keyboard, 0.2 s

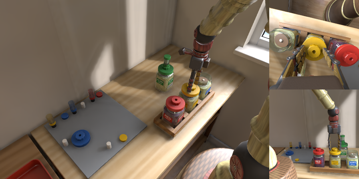R 279 659 712, 0 100 -1, -50 0 -87, 58. Base. Camera 854, -1 70 72, 100 1 0

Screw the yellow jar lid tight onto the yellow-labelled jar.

> a1 q25
